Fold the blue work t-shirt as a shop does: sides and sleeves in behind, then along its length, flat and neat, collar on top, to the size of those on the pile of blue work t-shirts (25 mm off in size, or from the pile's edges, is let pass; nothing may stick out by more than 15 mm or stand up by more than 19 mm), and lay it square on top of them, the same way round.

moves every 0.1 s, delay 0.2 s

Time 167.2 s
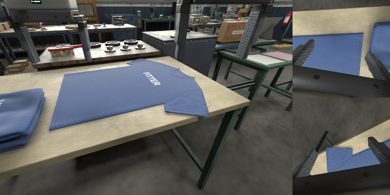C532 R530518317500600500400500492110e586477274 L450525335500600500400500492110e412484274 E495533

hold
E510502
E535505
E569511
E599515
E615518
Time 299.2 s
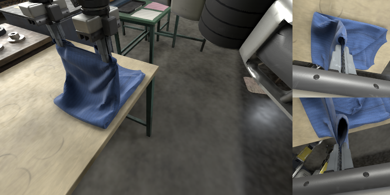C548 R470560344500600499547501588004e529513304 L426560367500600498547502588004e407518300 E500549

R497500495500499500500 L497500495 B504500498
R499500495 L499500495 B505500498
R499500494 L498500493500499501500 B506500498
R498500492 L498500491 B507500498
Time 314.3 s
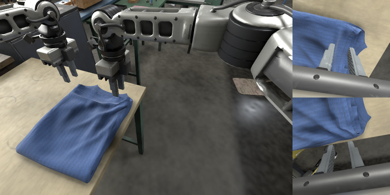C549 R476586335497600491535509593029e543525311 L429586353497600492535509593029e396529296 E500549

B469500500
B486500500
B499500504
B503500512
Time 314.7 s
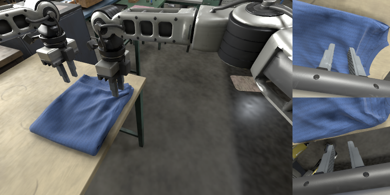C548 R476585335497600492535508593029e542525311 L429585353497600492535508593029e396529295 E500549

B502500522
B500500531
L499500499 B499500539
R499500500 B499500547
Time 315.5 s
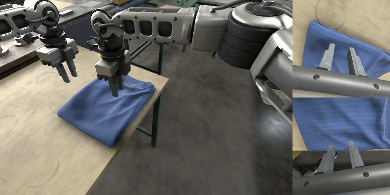C548 R475586335497600492535509593029e544525308 L428586353497600492535508593029e398529296 E500549

B500500575
B500500578
L500500499 B500500580
B500500580
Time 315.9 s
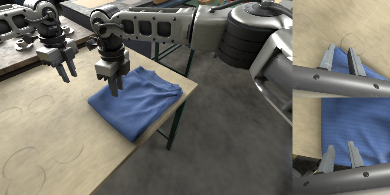C548 R475586335497600492535509593029e544525308 L428586353497600492535508593029e398529297 E500549

B500500579
L500500500 B500500577
B500500574
B500500571
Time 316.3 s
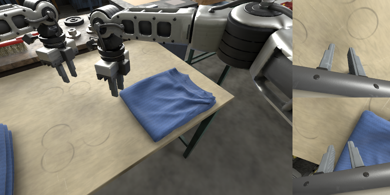C548 R475586335497600492535509593029e544525308 L428586353497600492535508593029e398529297 E500549

B500500566
B500500560
R501500500 B500500553
B500500546
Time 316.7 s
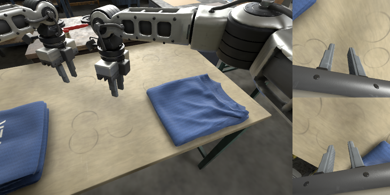C548 R475586335497600492535509593029e544525308 L428586353497600492535508593029e397529296 E500549

L501500501 B500500538
B500500529
B500500520
R501500500 L501500500 B500500511
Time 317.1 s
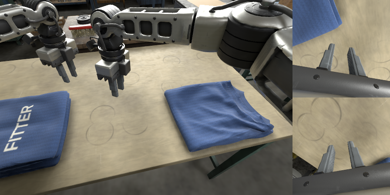C548 R475586335497600492535509593029e543525309 L428586353497600492535508593029e397529295 E500549

hold
hold
R505500501500502500500 L502500492500502500500 B500500500
R510500502501504500500 L505500483501504500500
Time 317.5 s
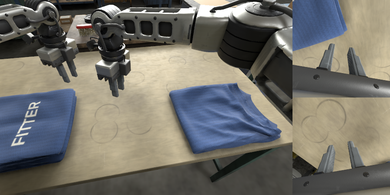C548 R476586335497600492535509593029e542525309 L429586353497600492535508593029e396529294 E500549

R513500503501505499500 L507500477501505499500
R515500504501506499503 L508500476501506499503
R516500504501507499500 L510500474501507499500
R517500505501508499500 L512500473501508499500
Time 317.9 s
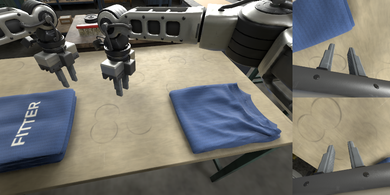C548 R480586336497600493541507591029e546525310 L431586345497600494541507591029e392529290 E500549

R518501505501508499500 L514500472501508499500
R519501505501508499503 L516500471501508499503
R520501505502509499500 L518500470501509499500
R520501505502510499500 L520500470501510499500
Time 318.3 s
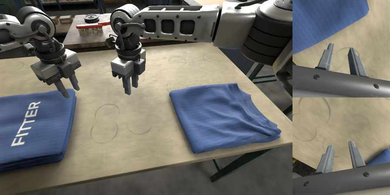C548 R488586338498600495552505585035e553524310 L437586333498600496552504585035e387530285 E500549

R519501505501510499500 L522500471501510499500
R520501506501510499503 L524500472501510499503
R520501506502511499500 L525500474501511499500
R519502505502511498503 L527500475501511499503e507497509
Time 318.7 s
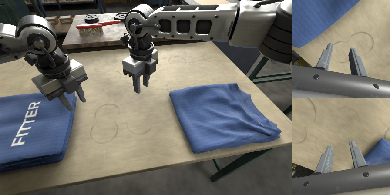C548 R496586340499600498564503577038e561523310 L446586320499600499564502577038e385530282 E500549

R519502506501511498500 L530500477501511498500
R519502506501511498500 L534501480500511498500
R518503506501511498500 L539502482500510498500
R518504506500510498504 L544503483500510498504
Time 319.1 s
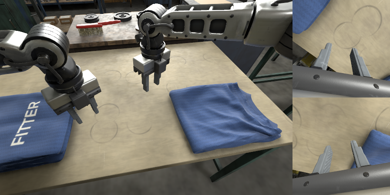C548 R505587343501600500576499565041e567522309 L458585309501600501576499565041e388529286 E500549

R517504506500510499500 L548504484500511498500
R516505506501510499500 L550505486501511498500
R515506505501510498500 L550506489501510498500
R514505504500511498505 L549506491500510498505
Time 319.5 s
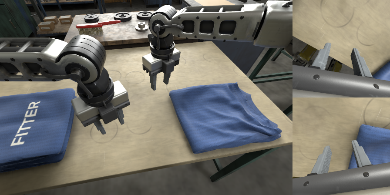C548 R513588346503600501586497552045e571522308 L478587302503600501586497551045e402531298 E500549

R512505504500510498500 L546506494500510498500
R511506504501509498500 L543506496501510498500
R509506503501508498500 L539506498501508498500e537503508
R508506502501506498500 L535507500501506497500e531501505
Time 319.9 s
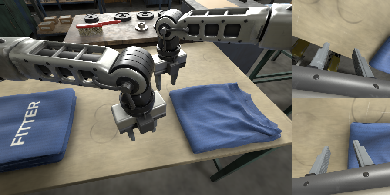C548 R519591347506600501592494538050e574523307 L499589298506600501593495537050e422534308 E500549

R507506502501505498500 L532507501501505497500e527503503
R506507501501505498500 L530507501501504498500
R506507501501504498500 L528507501501504498500
R505507501501504499500 L526508501501504498500
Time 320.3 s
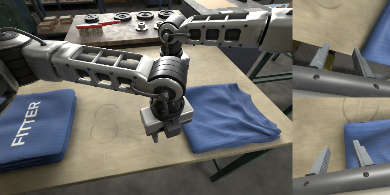C548 R522594348509600501595491529050e575524307 L515593298509600502595491529050e437536310 E500549

R504507501500504499500 L524508502500504498500
R503507501500503498500 L522508502500504498500
R502506501501503498500 L520507502501503498500
R502505500501503499500 L518507501501503499500
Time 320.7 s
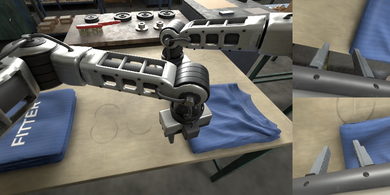C548 R524597349512599501597488523050e575525307 L526596298511599501597489522050e448539310 E500549

R502505500500502499500 L516506501501503499500
R502504501500502499500 L513505502
R501502501 L507503501500501499500
hold
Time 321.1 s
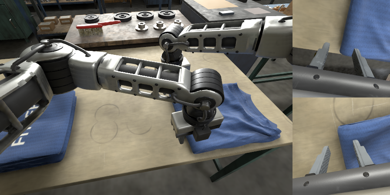C548 R525600349514599502597486519050e574526307 L534599299513599502597487518050e455541309 E500549

hold
hold
R500503500 L500502501
R501506500 L501505501
R501508500 L501508500
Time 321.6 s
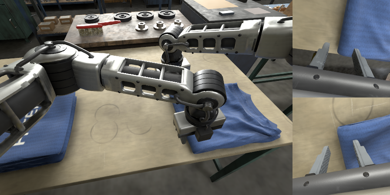C548 R525600349514599502597486518050e574527308 L535600299514599502597486517050e456541309 E500549

R501509500 L501510500
R501511500 L501511500
R501511500 L501511500
R501511500 L501511500
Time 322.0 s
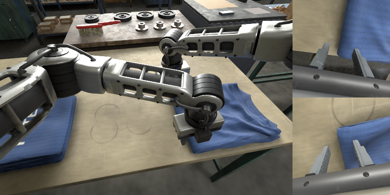C548 R526603349514599502597486518050e574528308 L535603299514599502597486518050e456543308 E500549

R502512501 L501511500
R502511501 L501511500
R501510500 L502510500
R501508500 L502508500
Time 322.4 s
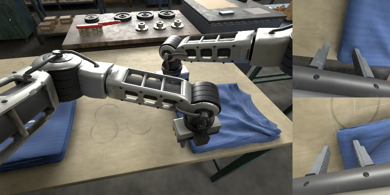C548 R527608349514599502597486518050e574531308 L536608299514599502597486517050e457545308 E500549

R501507500 L501506500
L500504500
hold
hold
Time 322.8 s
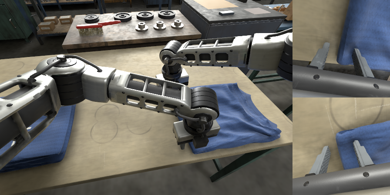C548 R527612350514599502597486518050e574533308 L536612299514599502597486517050e458547307 E500549

hold
hold
R501501501500500500495 L501501501500500500495
R502501501500500501490 L502500501500500500490
R502501500
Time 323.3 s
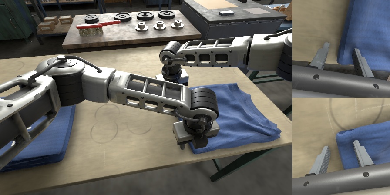C548 R527612350514599502597486518049e573533308 L536612300514599502597486517048e458547307 E500549

R502501500500500500495 L501501500500500501495
R502501501 L502501500
R502501501500500501495 L502501501500500501495
L502501501
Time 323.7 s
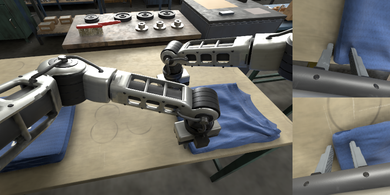C548 R528612350515599502597485518035e574533308 L537612300514599502597486517035e458547307 E500549

R502502500500500500493 L502502501500500500494
R503502500
R503502501499500500495 L501502500499500501494
R503502501 L502502501
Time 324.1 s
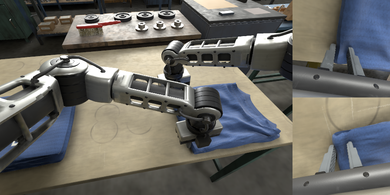C548 R529611350514599502597485518024e575533307 L538611300514599502597485517025e460547307 E500549

R503502500500500500493 L502503501500500500494
R503502500 L502502500
R504503501500500500494 L502503500500500501494
R504503501 L502503500
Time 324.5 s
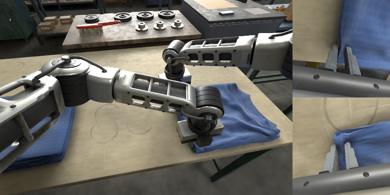C548 R530611350514599502597485518016e575533307 L539611300514599502597485517016e460547307 E500549

R504503501500500501495 L502503501500500500494
R503503501 L502503501
R503504501 L502503501
R503504501 L502503501
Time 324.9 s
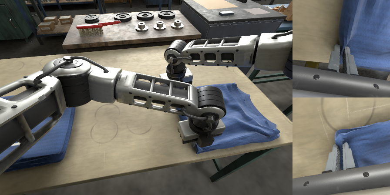C548 R531611350514599502597486518008e576533307 L540611300514599502597485517008e461547306 E500549

R504504501 L502503501
hold
L501503500
hold
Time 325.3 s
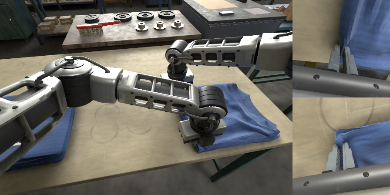C548 R531611350513599502597486518008e577533307 L541611301514599502597485517008e462547306 E500549

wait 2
R500498501 L499497500500499501500
R498492501 L497491500
R496488500 L496488500
R495486500500499501500 L496486500500500501500
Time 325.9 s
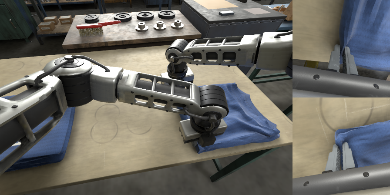C548 R531610350514599502597486518008e577532307 L541610300514599503597486518008e462547306 E500549

R494484500 L495484500500500502500
R494483500500500502500 L494483500
R493481500 L493481500499500502500
R493480500500500502500e499487500 L493480499499500502500
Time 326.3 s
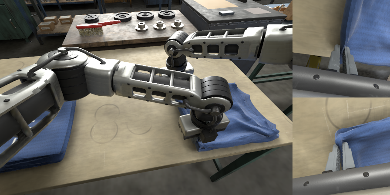C548 R529604350512599502597488519008e577529307 L538604300512599503598488518008e461543307 E500549

R492478500500500503500 L492479499499500503500
R491477500499500503500 L490477500499500503500
R490476500499501504500 L489475500499501504500
R489474500499502505500 L487474499499502505500
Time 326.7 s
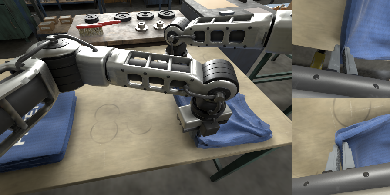C548 R526594350509600502598491519008e577524307 L535594300508600501598491518008e459538308 E500549

R490472500499502505500 L486473499499502506500
R489471500499502506500 L485472499499502506500
R488470500499502507500 L484470499499502507500
R488469500499502507500 L483469499499502508500
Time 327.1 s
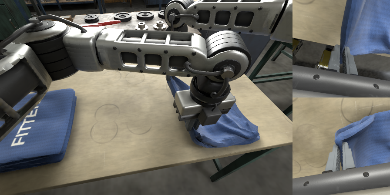C548 R521582350501600500599499516008e577520306 L529582300501600500599499516008e457532309 E500549

R487469500499503508500 L482469499499503508500e496470499
R486469501499503508500 L481469500499504508500e496459496
R486469501499504508500 L480469500499504508500e495456493
R485470501499504508500 L479469501499503508500e493459491
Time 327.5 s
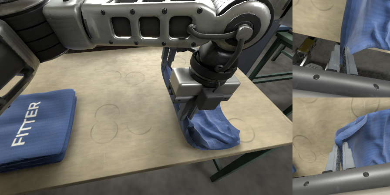C548 R515569350490599499599510512007e577516306 L521569300490599499599510512008e456522309 E500549

R484468503499504509500 L476469503499504509500e492460489
R483468505499505509500 L474468504499505509500e490460486
R482469506500506509500 L472468505499506509500e489462484
R482469507500507509500 L471469506499507509500e489464482
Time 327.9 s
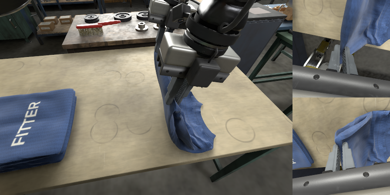C548 R509555351477597498597523506007e576512305 L511555301477597499597523506008e453503306 E500549

R485469508500507509500 L472470508500507510500e491466480
R488470509500507509500 L474470510500507510500e494469479
R492473510501508510500 L479472511500507510500e499472479
R497476511501508510500 L484475512501508509500e504475479
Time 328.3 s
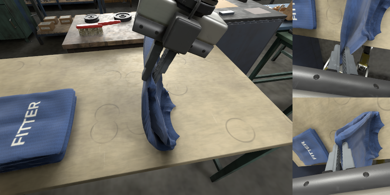C548 R501541355464593501593536496007e572508305 L499541304464593502593536496008e448486298 E500549

R502477512501508510500 L488477513502509510500e508480481
R505478514502509509500 L490478515502509510500e510484483
R506480515502509509500 L490480517502509509500e510487484
R506481515502509509500 L489482519502509509500e509489485
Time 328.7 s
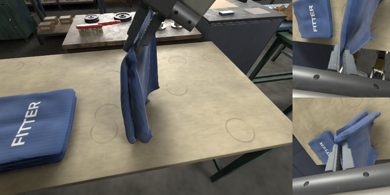C548 R501530360451587508586549486007e572506304 L492530309451587508586549485008e449476289 E500549

R506482515502510509500 L489483520502509509500e509490486
R506483515503510509500 L490483520503510509500e508490487
R505486515503509508500 L490485520503510508500e506491487
R505487514503509507500 L490486519503509508500e506492488
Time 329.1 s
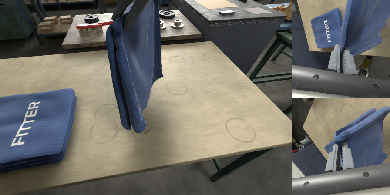C548 R503522366442579519575561475007e576505303 L488522318442579518576561476007e452470282 E500549

R505487514503509507500 L491487519503509507500e503495492
R505487512503508507500 L492488519503509507500
R505489512503508506500 L493489519503508506500
R506490512503508505500 L495490518503507505500
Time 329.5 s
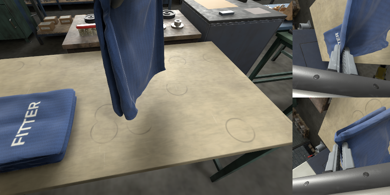C548 R505516372437571530564570469007e579505302 L483516326437571530564570469007e454467277 E500549

R507491511503507505500 L496491517503507505500
R508491511503506505500 L497491517503507505500
R509492511503506504500 L499492516503506504500
R509493510503506504500 L500493516503506504500
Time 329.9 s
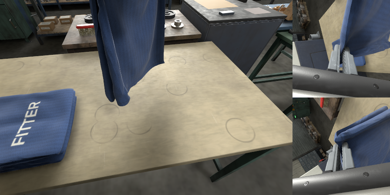C548 R508512378435565540555576466007e581505301 L481511334435565540555576465007e454467277 E500549

R509493509503506504500 L501493515503506504500
R509494509502506503500 L502494514503506503500
R508494509502505503500 L502495514502505503500
R508495509502505503500 L502495513502504503500
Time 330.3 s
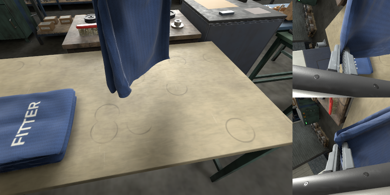C548 R512508382436559549547581464007e584505300 L481508341436559549547581464007e455468278 E500549

R508496508502504502500 L502496512502504503500
R507496506502504502500 L502496511502504502500
R507496506502504502500 L501496510502504502500
R506497506502503502500 L502497509502503502500
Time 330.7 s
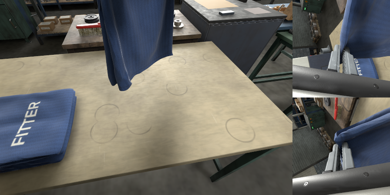C548 R516506386437555555542583464007e585505300 L482506347437555555541583464007e456469279 E500549

L502499506501502501500
R501500501
hold
hold
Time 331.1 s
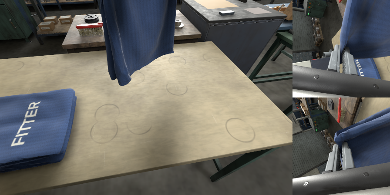C548 R518506387438553558539585464007e586506299 L483506350438553558538585463007e456469280 E500549

hold
hold
hold
hold
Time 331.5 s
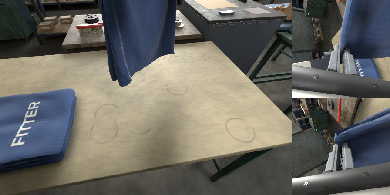C548 R518506387438553558539585464007e586506299 L483506350438553558538585463007e456469280 E500549

B500500502
B500500508
B500500516
B500500525
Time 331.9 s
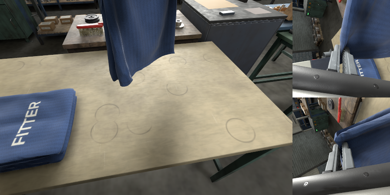C548 R518506387438553558539585464007e586506299 L483506350438553558538585464007e456469280 E500549

R499500500 L498500500 B500500534
B500500542
R498500500 B500500550
B500500557
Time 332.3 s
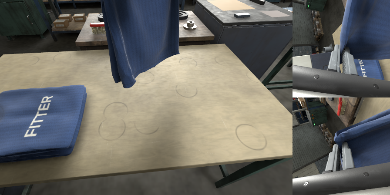C548 R518506387438553558539585464007e587506298 L483506350438553558538585463007e457469280 E500549

L499499499 B500500563
B500500568
R499499500 B500500572
B500500576
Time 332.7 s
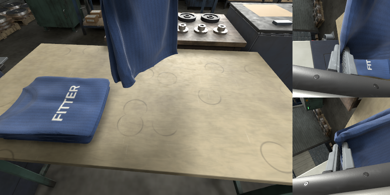C548 R517506387438553558539585464007e588506297 L482505350438553558538585463007e457469281 E500549

B500500578
B500500580
B500500580
B500500579
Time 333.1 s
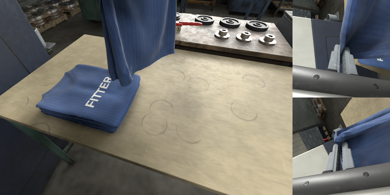C548 R517506387438553558539585464007e588506297 L482505350438553558538585463007e457469281 E500549

B500500578
B500500575
B500500571
B500500567
